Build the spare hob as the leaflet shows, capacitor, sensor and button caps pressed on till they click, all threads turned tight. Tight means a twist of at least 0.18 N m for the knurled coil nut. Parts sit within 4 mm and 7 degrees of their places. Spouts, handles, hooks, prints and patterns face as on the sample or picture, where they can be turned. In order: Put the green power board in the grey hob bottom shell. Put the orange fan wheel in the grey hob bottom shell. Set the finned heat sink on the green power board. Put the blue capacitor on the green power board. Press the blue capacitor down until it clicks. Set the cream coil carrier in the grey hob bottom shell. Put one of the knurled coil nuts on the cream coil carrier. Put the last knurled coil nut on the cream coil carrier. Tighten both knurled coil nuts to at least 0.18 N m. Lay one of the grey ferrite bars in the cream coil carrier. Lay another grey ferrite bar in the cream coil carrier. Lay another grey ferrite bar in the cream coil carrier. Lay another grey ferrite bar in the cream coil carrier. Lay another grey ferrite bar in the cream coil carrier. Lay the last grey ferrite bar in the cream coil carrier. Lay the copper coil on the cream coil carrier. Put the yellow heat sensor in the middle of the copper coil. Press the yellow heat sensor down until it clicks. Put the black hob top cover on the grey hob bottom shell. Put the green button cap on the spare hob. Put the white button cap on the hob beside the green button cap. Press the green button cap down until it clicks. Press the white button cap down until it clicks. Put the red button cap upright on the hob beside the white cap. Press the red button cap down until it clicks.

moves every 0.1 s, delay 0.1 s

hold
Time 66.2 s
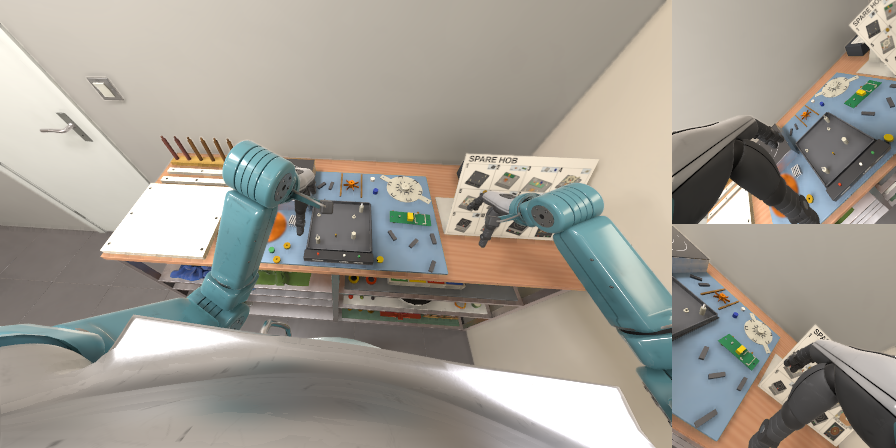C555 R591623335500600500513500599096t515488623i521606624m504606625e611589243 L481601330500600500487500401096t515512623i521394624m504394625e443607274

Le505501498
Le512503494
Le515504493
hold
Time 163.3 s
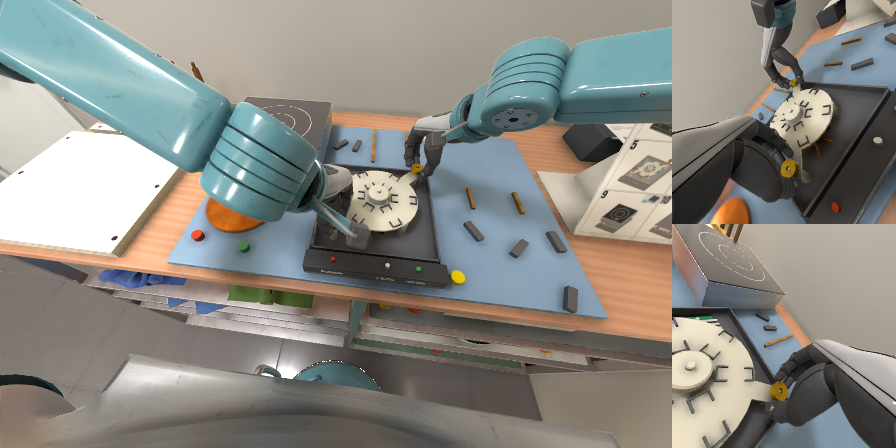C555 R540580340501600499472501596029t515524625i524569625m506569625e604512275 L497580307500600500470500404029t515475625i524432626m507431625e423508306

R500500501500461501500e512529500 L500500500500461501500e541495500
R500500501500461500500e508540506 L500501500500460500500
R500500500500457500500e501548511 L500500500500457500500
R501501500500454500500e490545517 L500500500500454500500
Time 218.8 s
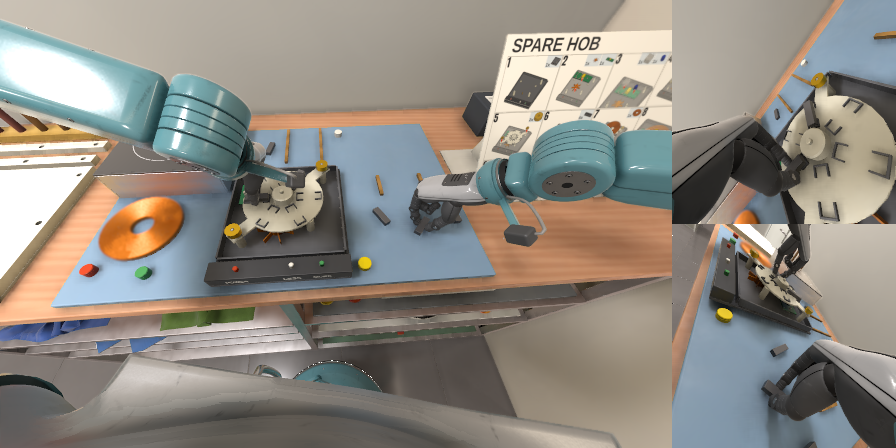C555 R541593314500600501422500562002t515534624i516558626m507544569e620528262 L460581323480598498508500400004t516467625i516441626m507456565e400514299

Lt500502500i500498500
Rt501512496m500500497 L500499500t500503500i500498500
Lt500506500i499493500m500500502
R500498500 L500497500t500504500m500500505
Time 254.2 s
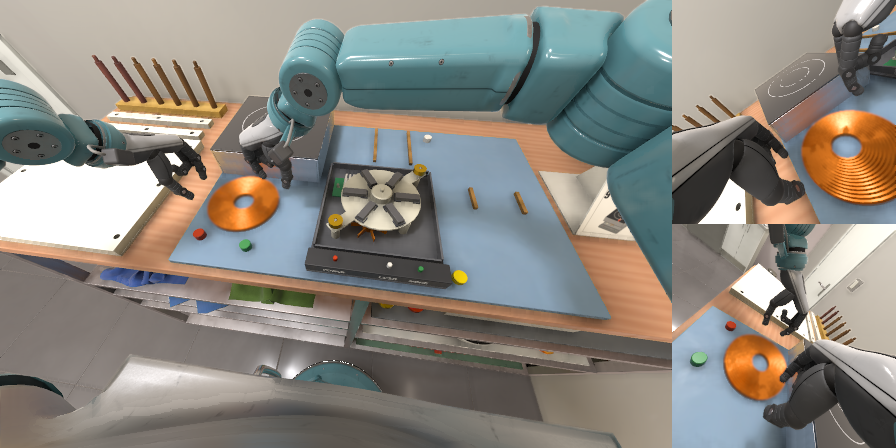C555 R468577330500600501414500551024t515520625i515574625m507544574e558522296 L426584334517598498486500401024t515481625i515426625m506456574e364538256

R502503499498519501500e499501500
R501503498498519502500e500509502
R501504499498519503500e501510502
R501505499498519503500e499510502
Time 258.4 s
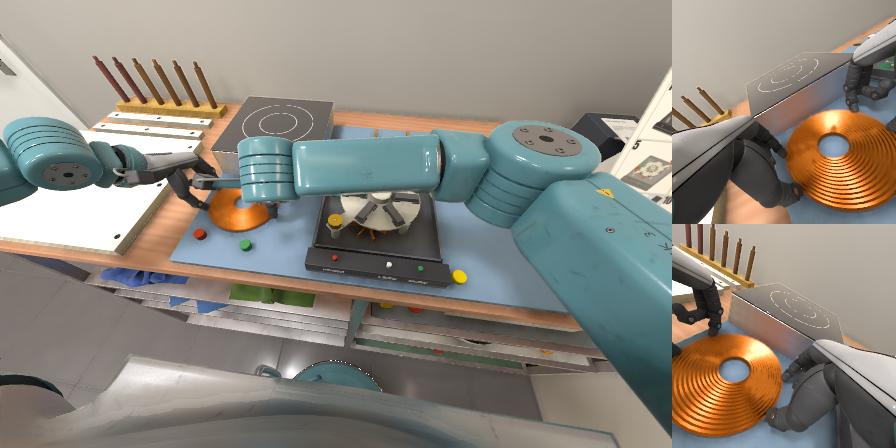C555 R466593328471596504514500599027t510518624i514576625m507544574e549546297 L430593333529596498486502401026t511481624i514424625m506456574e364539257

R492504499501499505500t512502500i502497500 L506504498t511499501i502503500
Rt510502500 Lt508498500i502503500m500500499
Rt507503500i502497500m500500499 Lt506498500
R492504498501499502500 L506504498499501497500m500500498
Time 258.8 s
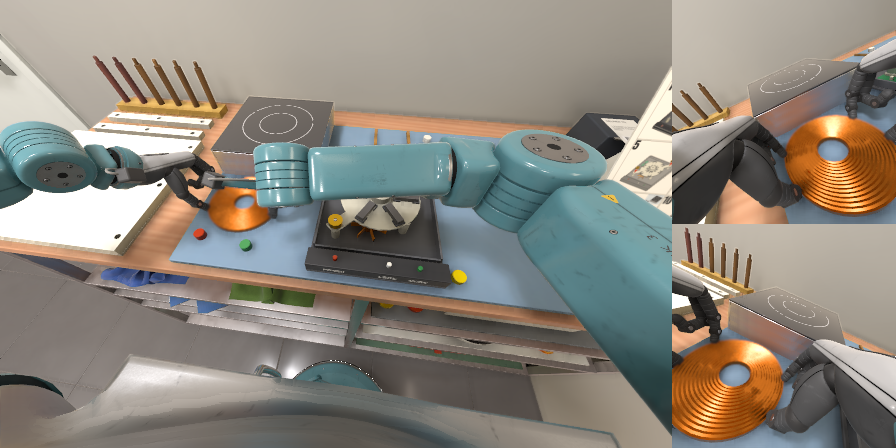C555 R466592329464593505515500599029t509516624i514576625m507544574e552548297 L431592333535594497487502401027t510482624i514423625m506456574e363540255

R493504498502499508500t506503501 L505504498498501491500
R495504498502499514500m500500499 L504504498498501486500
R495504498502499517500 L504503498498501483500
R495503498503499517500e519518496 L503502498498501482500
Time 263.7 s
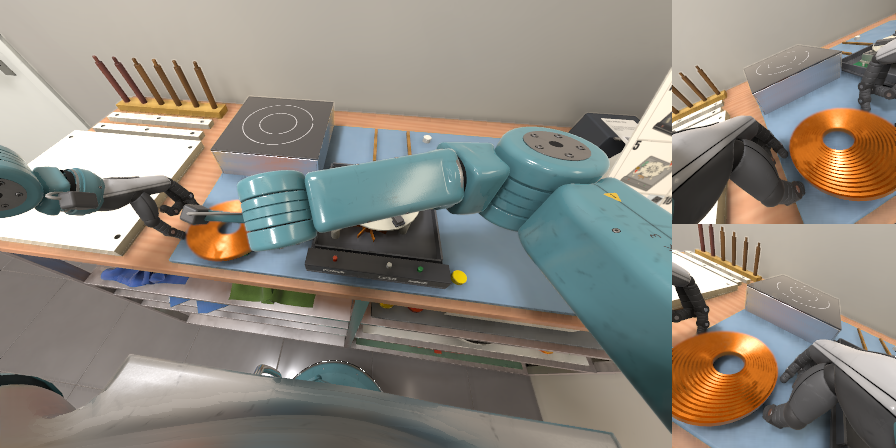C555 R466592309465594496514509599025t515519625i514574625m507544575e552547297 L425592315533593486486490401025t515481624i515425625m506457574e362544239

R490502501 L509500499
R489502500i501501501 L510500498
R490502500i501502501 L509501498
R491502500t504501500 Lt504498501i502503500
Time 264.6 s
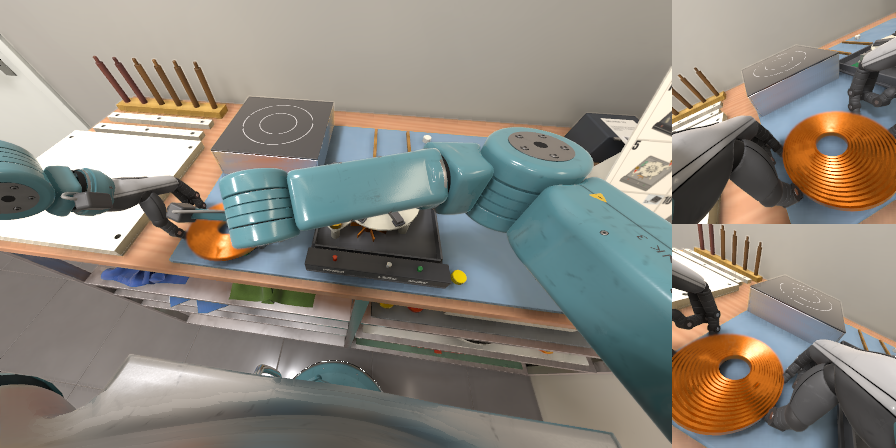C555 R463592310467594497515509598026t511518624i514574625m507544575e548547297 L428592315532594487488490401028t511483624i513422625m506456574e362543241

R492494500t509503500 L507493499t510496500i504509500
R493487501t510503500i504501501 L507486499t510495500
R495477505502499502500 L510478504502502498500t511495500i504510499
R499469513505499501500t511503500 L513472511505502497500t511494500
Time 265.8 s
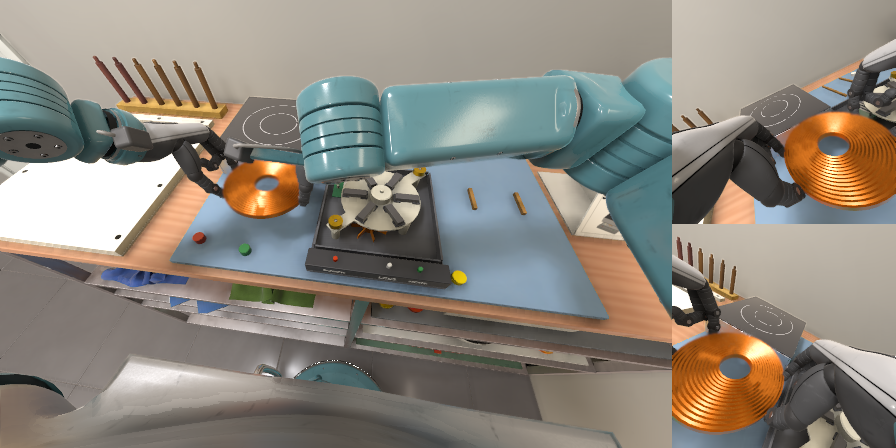C555 R487574321470595507515497599028t513518624i515577626m507544575e569532296 L451574326535594498487503401028t514483624i515424625m506456574e366535263

R537498501t516506499i503493499e541509489 L554499499i504512498e528479548
R536498500t516507500i502492499e540509486 L553498498t513488498e533481547
R536498500e539506483 L553499497i503513498e537484545
R536498501t517508499i503492499e540502479 L553499498t513487498e541486544
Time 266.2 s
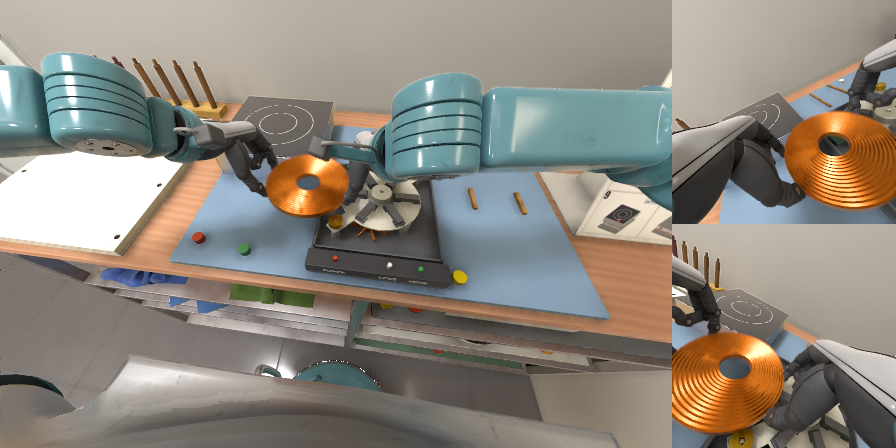C555 R506574321470595507515497599028t513517624i515576625m507544575e587535291 L470574326535594498487502401028t514483624i516424625m506456574e377527281

R536499501t517509499 L553499498e545488540
R536498501t517510499 L554498498t514487498e546488536
R536499500i503492499 L553499498t514486498
R536499500t518511498 L553499498i503514499
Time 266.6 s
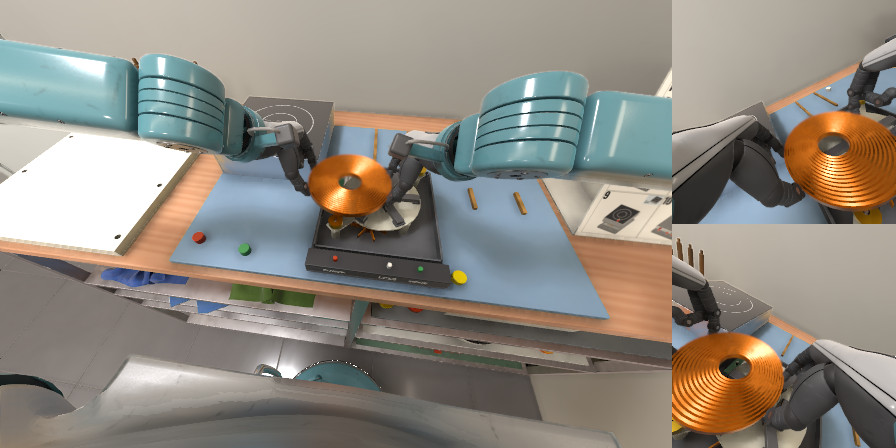C555 R525574322470595507515497599028t513517625i515576625m507544575e605536280 L488574327535594498487502401027t514483624i515424625m506456574e393522297

R527503500i503491500 L545503498
R514507501t518511498 L532507498t515485497i503515498
R502507500t518511498 L519507497
Ri503489499 L512503496t515485497
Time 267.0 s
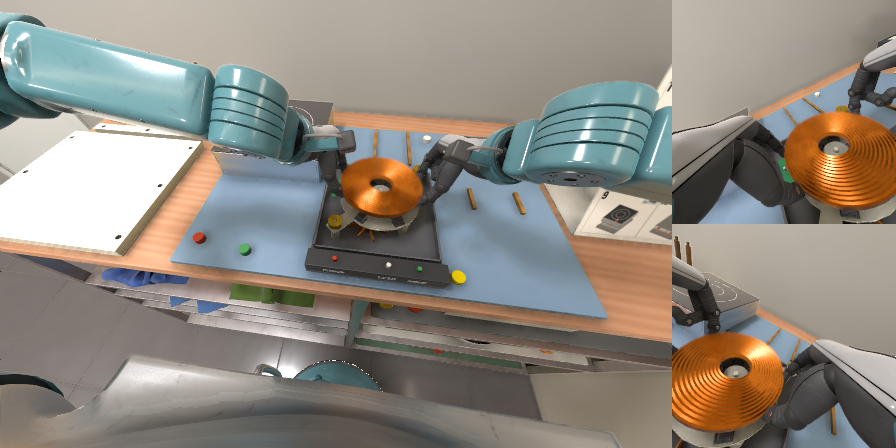C555 R537576322470595507515498599027t514518625i515576626m507544575e616538268 L501576328535594498487503401027t514482624i515424626m506456574e407522306

Rt518511498i502489499 Li503516497
Rt518512497i502489498 Lt515485497
Ri502489498 Li503517497
R491499499501499501500i502489498 L509500497501501498500t516484497
R491500498502499501500t518513497i502489498 L509501496502501497500
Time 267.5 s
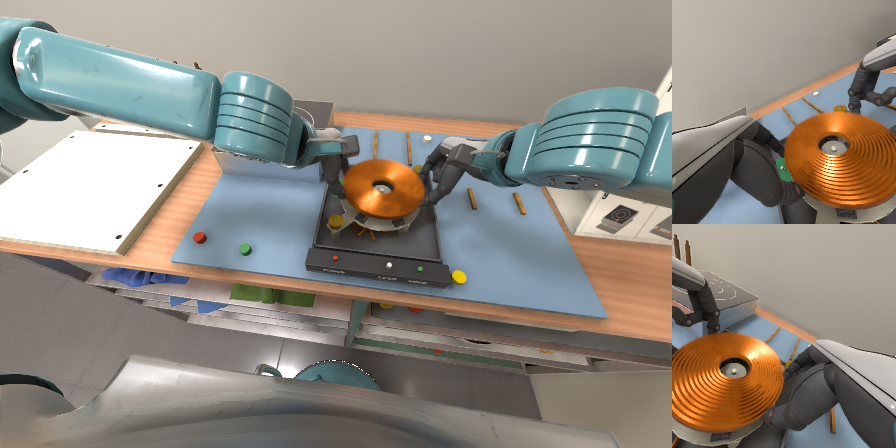C555 R538577322470595507515497599027t514518624i515575625m507544575e617539267 L502577328535594498487503401026t514482624i515424626m506456574e409522306

R490502498502499501500 L508503495i503517496
R490503499i503488498 L508503496
R490503499t519514497 L508503497t517484497
R491504499 L509504497i504517497
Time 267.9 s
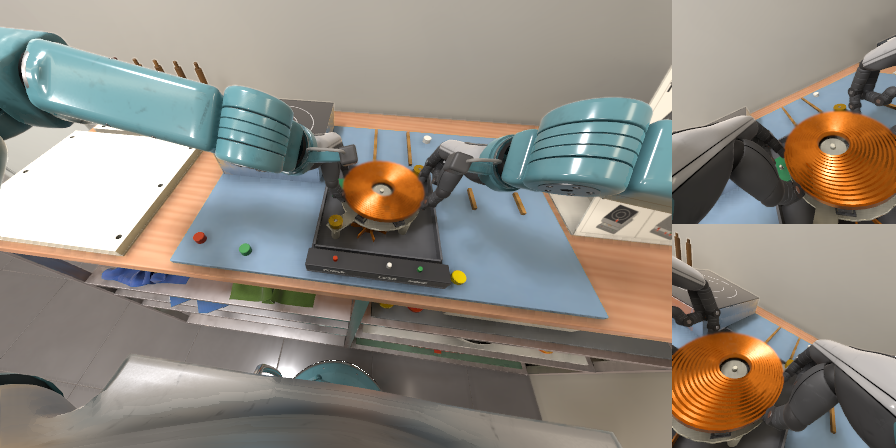C555 R538578322471595508514496599027t514517624i515575625m507544575e617539267 L502579327536593500487505401026t514482624i515425625m506456574e409524307

R491505499t519515497 L509504497t517483497e506499503
R490505500 L509504497e506499503
R490503500 L509502497i503517497
Rt519516497
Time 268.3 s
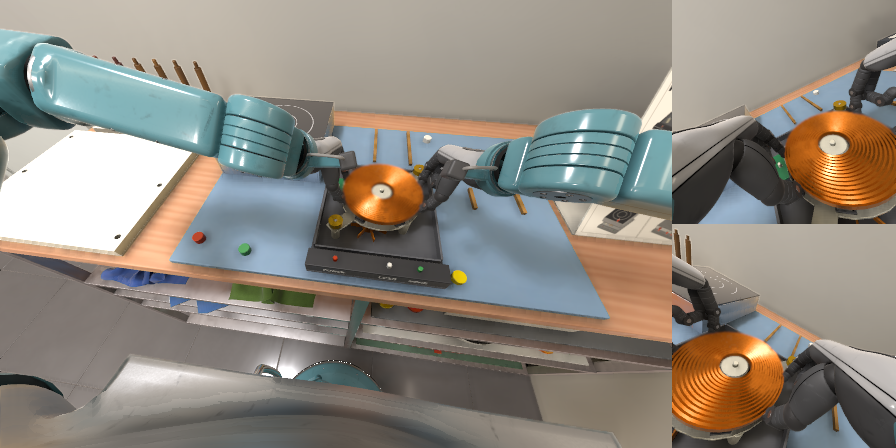C555 R538580322471595508514496599027t515517624i515575625m507544575e617540267 L502581327536593500487505401025t514481624i516425625m506456574e409524307

Ri503488499
Lt517484496
Rt519515497i503488499
R495500499t519511497i503492499 L504499497t518489497i503513497
R502500498 L498499498
R506499497t518510497i503493498 L493499499t516491497i502511498
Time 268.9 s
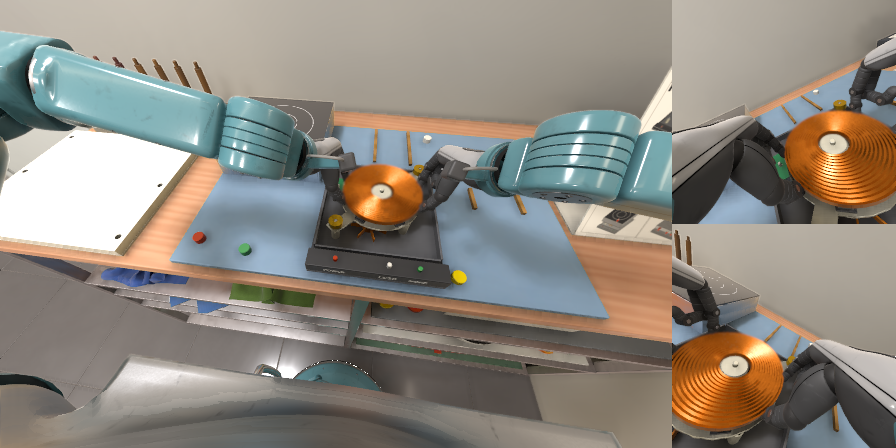C555 R539580322471595508514496599026t516518624i515575626m507544575e618541267 L501581327536593500487505401024t516480624i516426625m506456574e408524306

R507499498t513507498i501497499 L492499500t512493498i501507499
R508498499t508503499i500501500 L492498502t507497499i500500501
R507496499t504498500i498507501 L493497502t501502501i498489502
R506491499t493493502i498508501 L494492501t491508502i497487502
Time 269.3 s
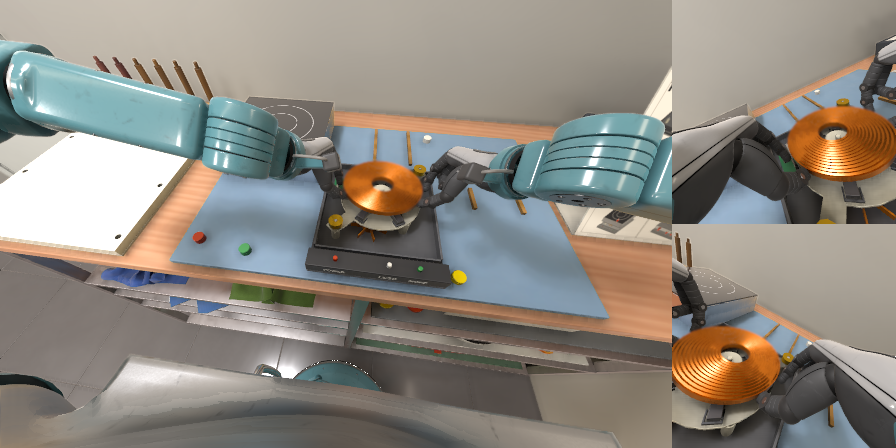C555 R542580321470595508514496599015t532526622i518570624m507544575e621541262 L498580327537593499486505401012t531473622i518435624m506456574e404525305

R504486499t486494502i498504500 L496486500t487506502i498493501
R503488499500498500500t484498501i499500500 L496486501500501501500t487509501i499495500
R502494498500496499500t490505500i500494500m500500499 L495491501500504502500t492512500i500492500
R501499497500491499500t495502500i500498500m499500500 L493493501500508504500
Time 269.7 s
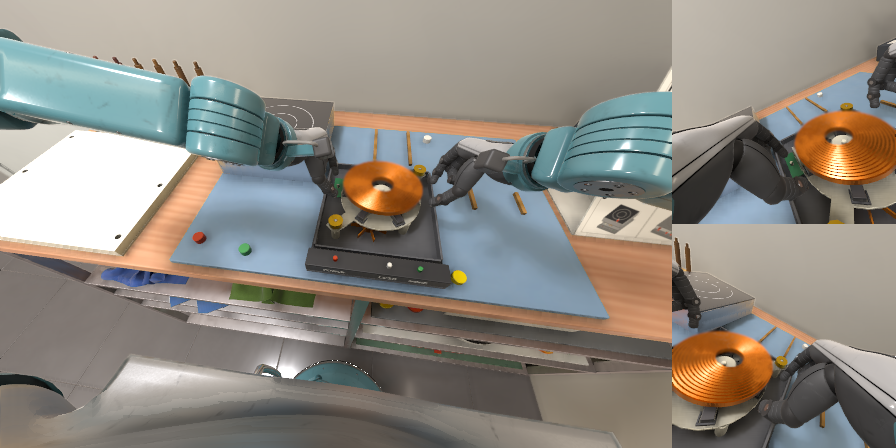C555 R544575320469595508513495599024t520521624i516576625m507544575e622539261 L496576327537593499486505401025t519480624i515424625m506456574e401523303

R501501494500486499500t498500500e507498488 L489492502500512506500i500494500
R502502493500483498500t499505499i500495499m500500499e507496487 L486491503501514507500t499503500e486490488
R502501492500481498500t499499500i499498500m500499500 L484491502502516507500
R502500492500481498500t500503500i500497500 L484492502502516507500
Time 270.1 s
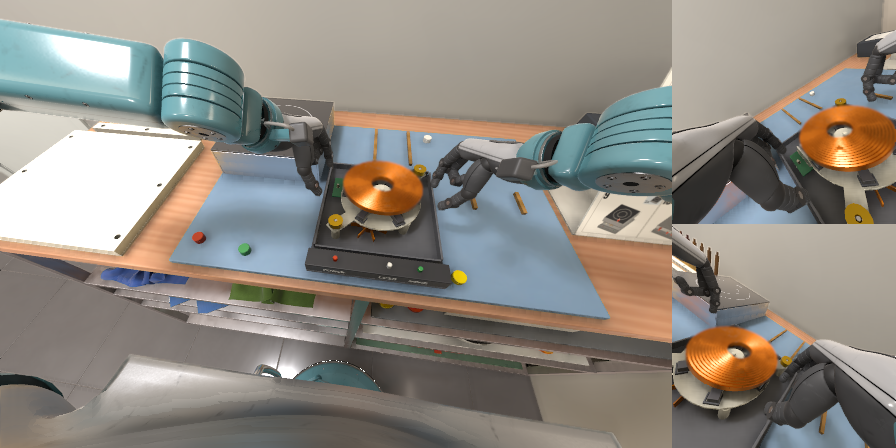C555 R544575318471596503494495600019t516524624i516572625m506544574e624538256 L491572328529595495470504405039t516490624i515416625m506456574e397519299

R502501492500481498500t501508499i501492499m500500497 L483495503502516507500
R501501492500480498500t500498500i500500501m500501500 L482497503503517508500
R501501492500480498500 L481498502504517508500
R502501491501481498500t499494501m500500502 L481499501504516507500
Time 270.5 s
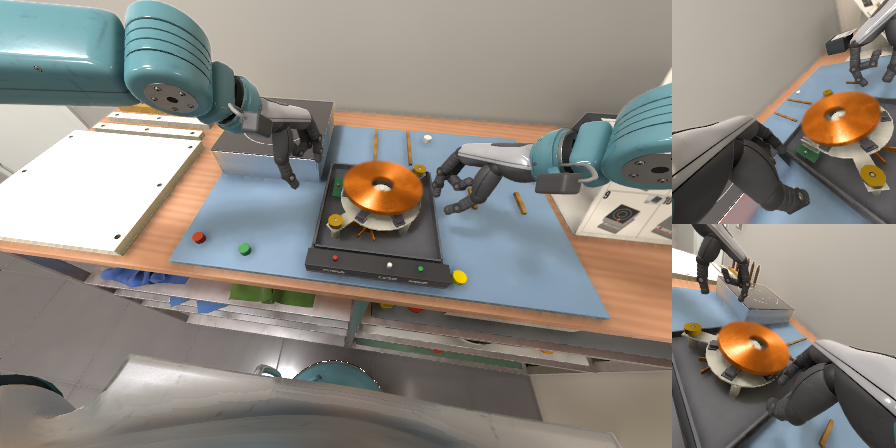C555 R545576314474596495466496594011t516529623i516566625m506544572e626538252 L483570329517598492448503415040t515491624i515416625m506456574e391518294

R502501491501481498500 L481500502504516507500
R501500491501481498500 L482500502504516507500e491499491
R501500492501481498500i500500499 L482500502505516506500
R502501492501480498500 L485500501504513505500
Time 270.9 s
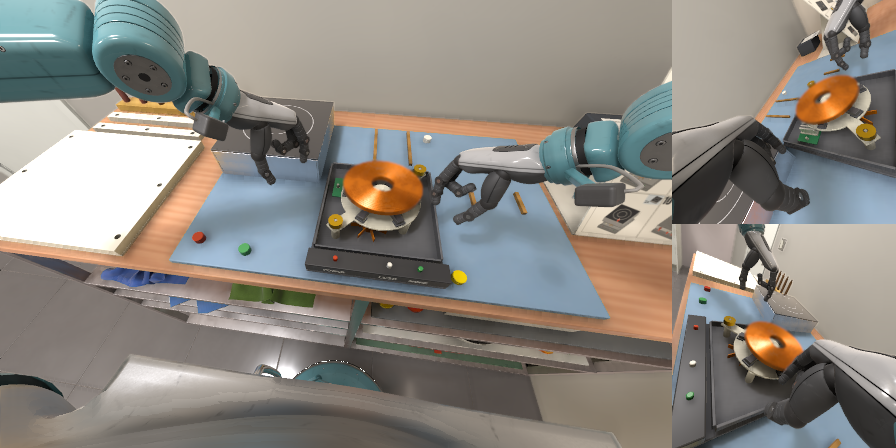C555 R546576310479597490441496581019t515523624i515571626m506544574e627538251 L475570330506600496429501430040t515491624i515416625m506456574e386519290

R502501491501480498500 L489501500503509504500
R502500491501481498500 L494500501502505502500
R501500491502481498500
R501500492502481498500
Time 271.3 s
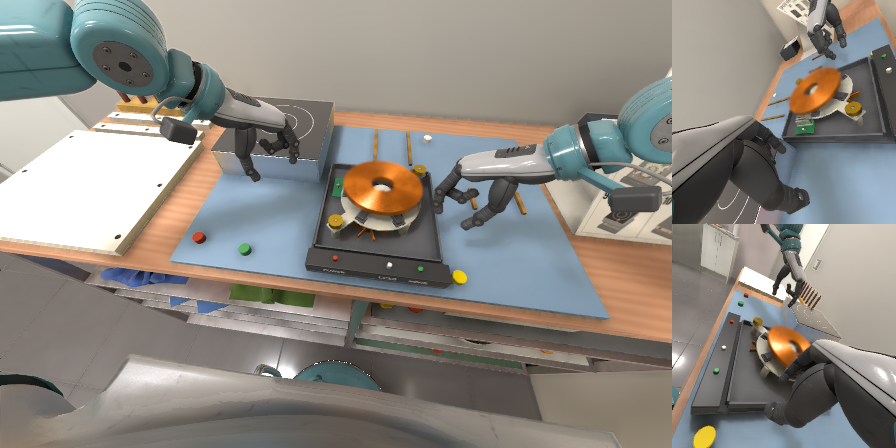C555 R547576306485598486421497561019t515523624i516570625m506544574e626539251 L470570330500600500420500441040t515491624i515416625m506456574e383520288

R501500492502481498500
R502501491502480499500
R501502491501480499500e497499507
R501502492501481499500
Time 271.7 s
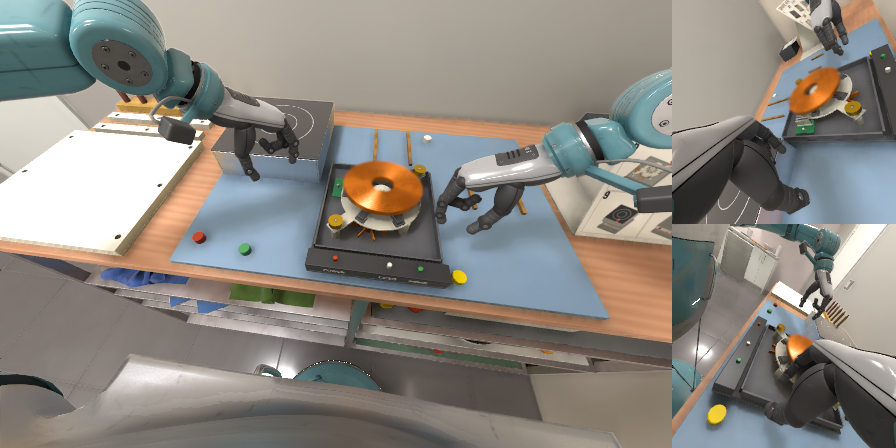C555 R548576303492599486407497536019t515523624i516570625m506544574e625540254 L470570330500600500419501441040t515491624i515416625m506456574e383521288

R501502492502481499500
R501502492502481499500
R502502492502481499500
R502503492502481500500
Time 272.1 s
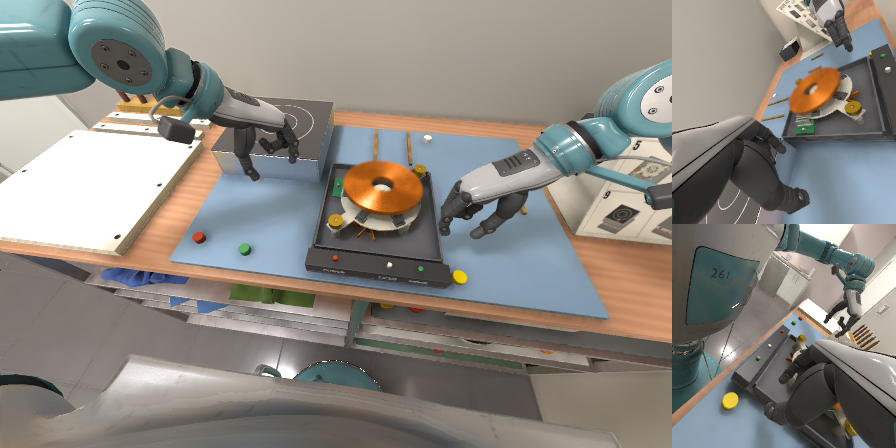C555 R548577299497599487400498508019t515523624i516570625m506544574e624541257 L470570330500600500419500441040t515491624i515416625m506456574e383520288

R501503492502481500500
R501504492502481500500
R501504492502481500500
R502504492502481500500
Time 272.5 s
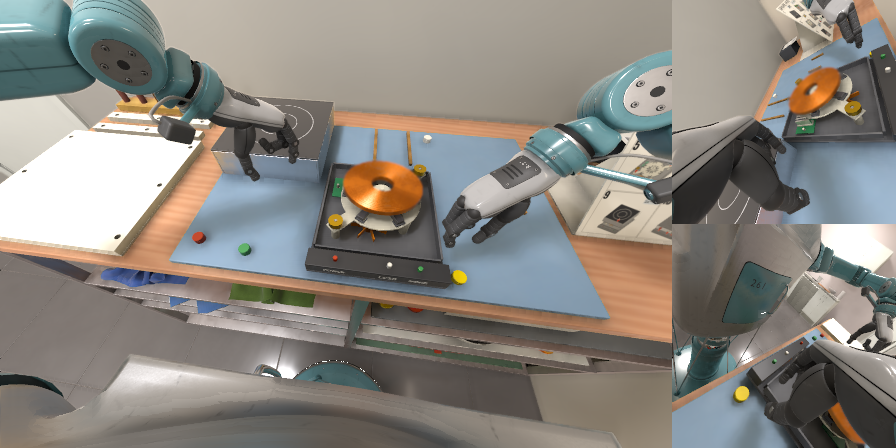C555 R549578296500599490402498480019t515523624i516570625m506544574e622542260 L470570330500600500419500441040t515491624i515416625m506456574e383520288

R502504492502481500500e495500508
R501505493502481500500e495499508
R501505493502481501500
R502505493502481501500
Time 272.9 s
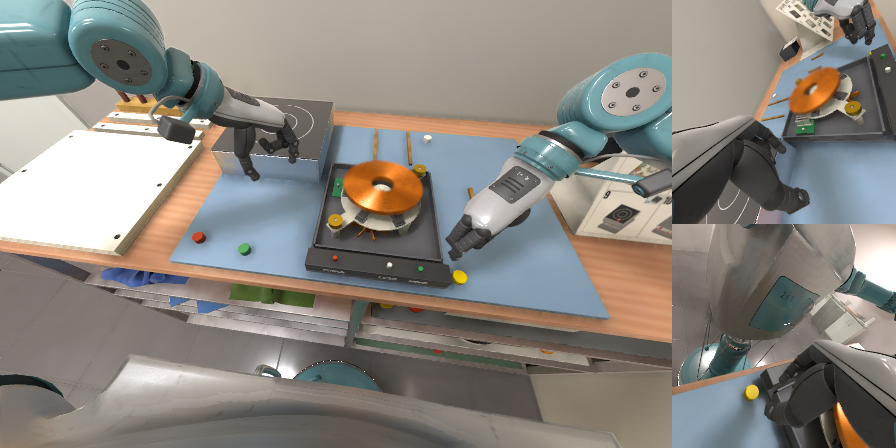C555 R550580293502600493412499453019t515523624i516570625m506544574e620543263 L470570330500600500419500441040t515491624i515416625m506456574e383520288

R502506493502481501500
R501506494502481501500
R501506493502480501500
R502506493501481501500
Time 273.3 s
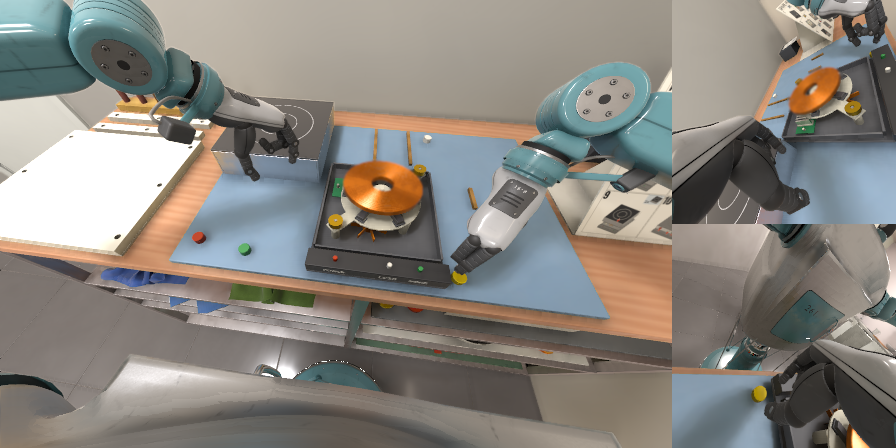C555 R550583290502600497428499430019t515523624i516570625m506544574e618545266 L470570330500600500419500441040t515491624i515416625m506456574e383520288

R502507494501482501500
R501506495501485501500
R501504496501489501500
R500502498501494501500
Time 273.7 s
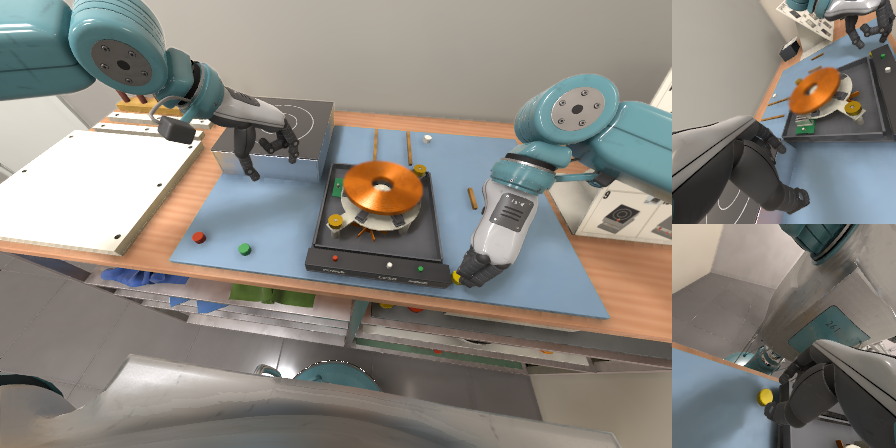C555 R551585287501600499449500414019t515523624i516570625m506544574e615546269 L470570330500600500419500441040t515491624i515416625m506456574e383520288

R500501499500498500500
R500500500
hold
R500500500500500500500
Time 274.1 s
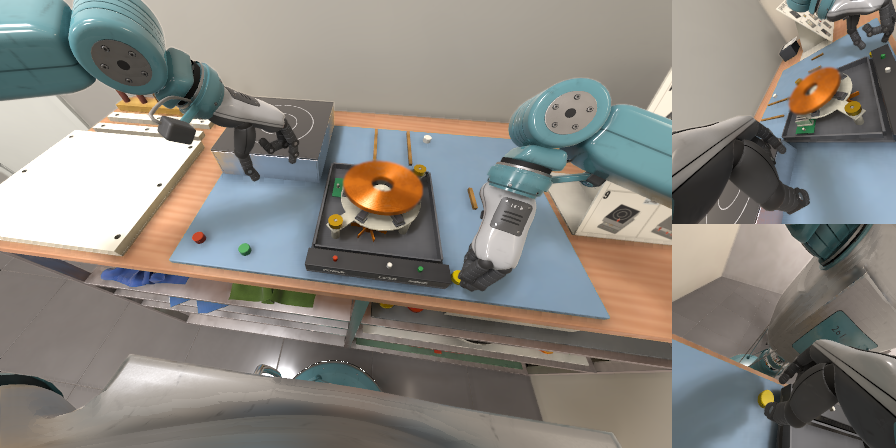C555 R551586287500600500453500411019t515523624i516570625m506544574e615547270 L470570330500600500419500441040t515491624i515416625m506456574e383520288

R500505500e500499500
R500512500e501501499
R501515501
R501515500t500501500i499501500
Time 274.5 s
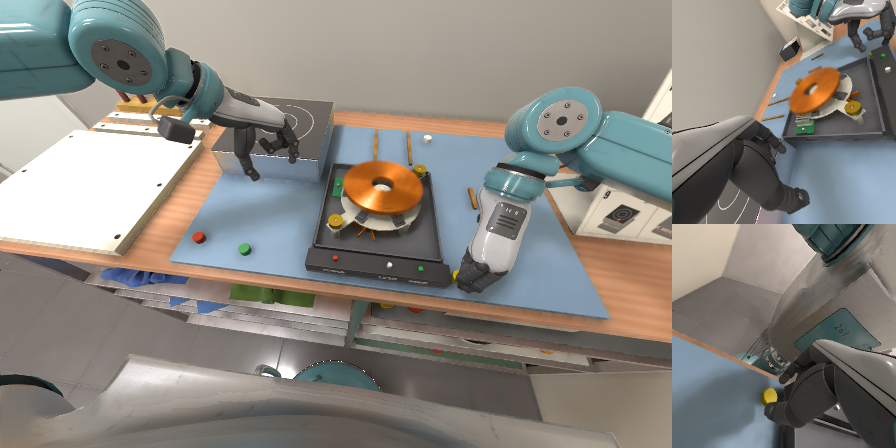C555 R551589287500600500454500411019t515523624i516570625m506544574e615547269 L470570330500600500419500441040t515491624i515416625m506456574e383520288

R500511500t500505500i499497500
hold
R500502500t500505500i500496500
Rt500505500i500496500
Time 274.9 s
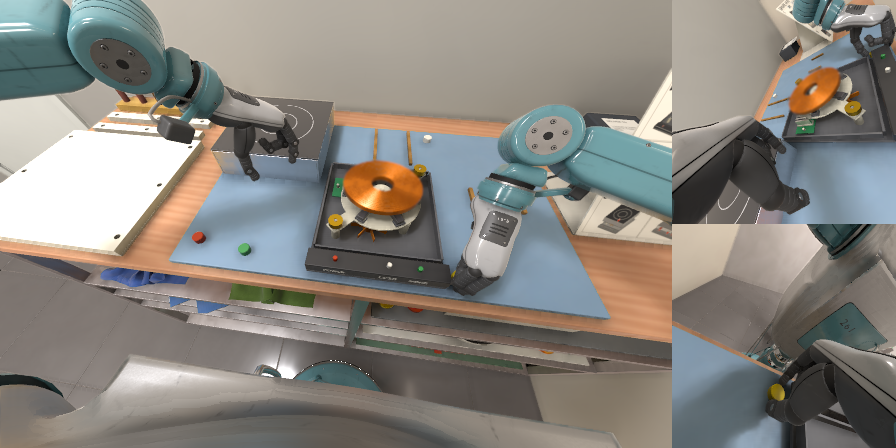C555 R551593287500600500454500411014t515527624i515569625m506543574e615549269 L470570330500600500419501441040t515491624i515416625m506456574e383520288

R500500500t500504500i500496500
Rt500505500i500496500
Rt500501500i501500500
Rt500507498i501494498m500500499
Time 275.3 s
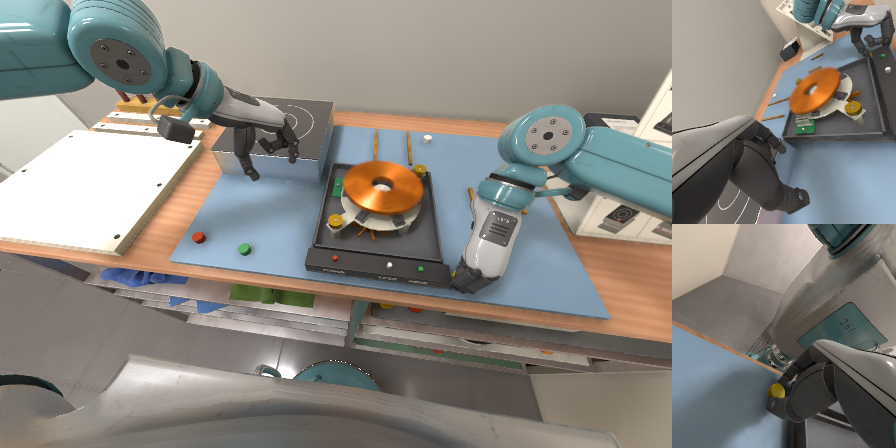C555 R551593287500600500454500411010t515529625i515566625m506543574e615549269 L470570330500600500420501441040t515491624i515416625m506456574e383520288

Rt501514495i502487496m500500497
R500498500t501518494i502482495
R500495500m500500497
R499490501500502500500t502516495i503483495m500500497
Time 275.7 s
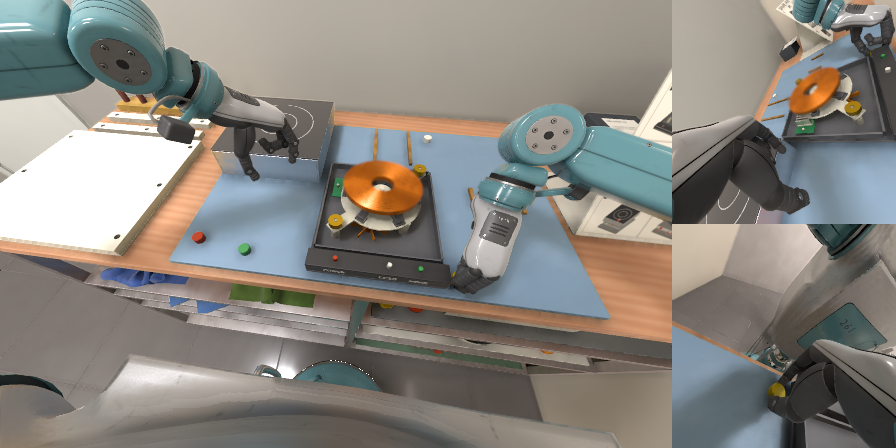C555 R551592287500600500454500411007t515532624i515565625m506544571e615549269 L470570330500600500419500441040t515491624i515416625m506456574e383520288

R498485503500505500500i503483494m500500497
R494478507500509500500m500500497
R489470512500514500500
R484469518500517500500t502517494m500500497
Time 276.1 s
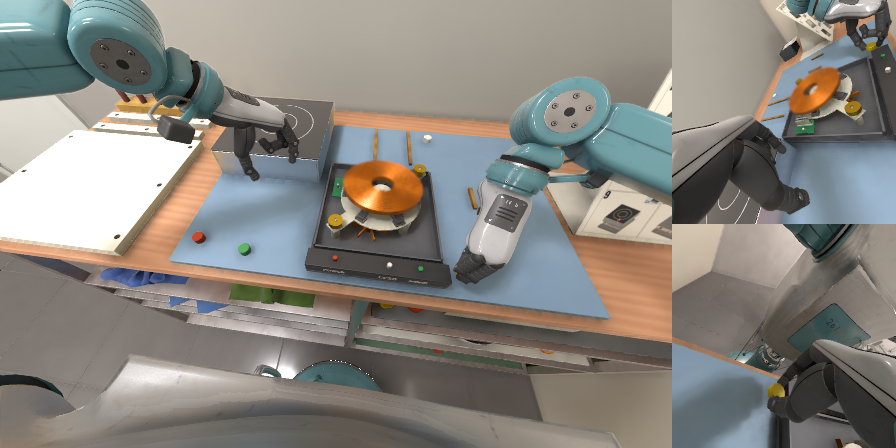C555 R549585289500600500445500416008t515531624i516564625m506544568e615546269 L470570330500600500419500441040t515491624i515416625m506456574e383520288

R480473523500519500500
R476481529500519500500e487488515
R472489534500519500500m500500497e482490518
R469496537500519500500e479494519
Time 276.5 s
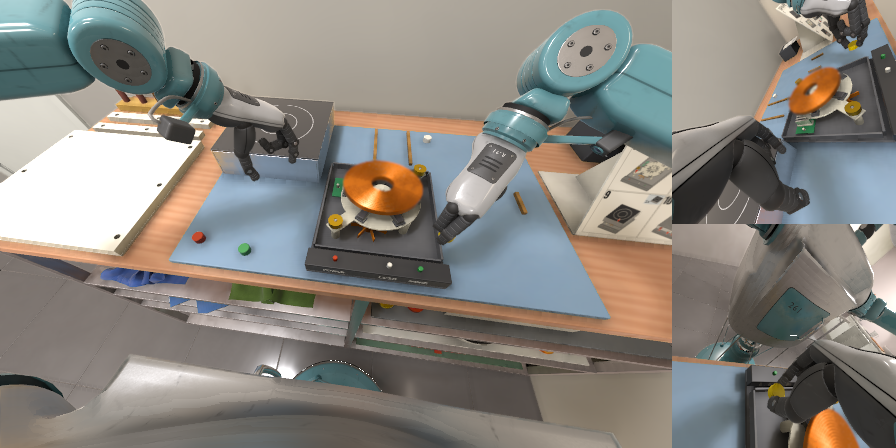C555 R540574300500600500424500434007t515531624i516564625m506544565e611541275 L470570330500600500420500441040t515491624i515416625m506456574e383520288

R467499538501520500500
R467501538501519500500m500501499
R467501538501518500500
R473501532501516500500
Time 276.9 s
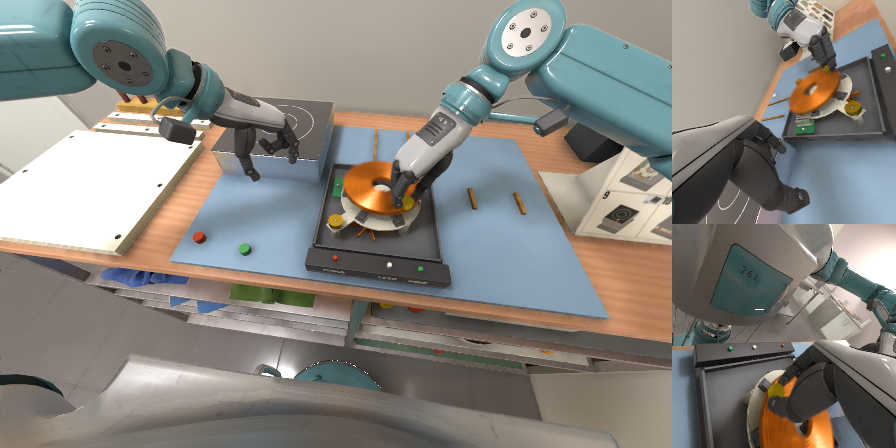C555 R527574316500600499409500458008t515531624i516564625m506544563e601539283 L470570330500600500420500441040t515491624i515416625m506456574e383521288

R481501522501511501500
R490501512501506501500
R496501505
R499501501501501500500
